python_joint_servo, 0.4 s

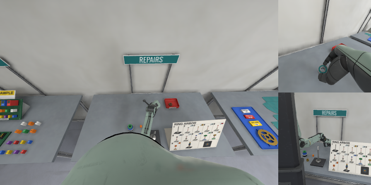R joints 34 6 85 -11 -47 52, 573 -326 62, 41 10 -91, 28 -96 2, 21, tips 20 27 149, 20 81 150, 8 53 77, -14 50 68. Torso joints 839. Base. Head -18 51. Camera 103 -24 954, 60 -20 -78, -31 -95 0
arm.servo_j([0.595, 0.100, 1.484, -0.187, -0.823, 0.910])
arm.gripper.move(0.021)
arm.move_thumb(0.020, 0.027, 0.149)
arm.move_index(0.020, 0.081, 0.150)
arm.move_middle(0.008, 0.053, 0.077)
arm.move_ring(-0.014, 0.050, 0.068)
torso.move(0.839)
base.move(0.000, 0.000, 0.000)
head.move(-0.317, 0.890)

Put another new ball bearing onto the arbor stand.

arm.servo_j([0.569, 0.092, 1.664, -0.131, -0.985, 0.826])
arm.gripper.move(0.006)
arm.move_thumb(0.021, 0.041, 0.146)
arm.move_index(0.021, 0.068, 0.147)
arm.move_middle(0.008, 0.054, 0.075)
arm.move_ring(-0.014, 0.052, 0.067)
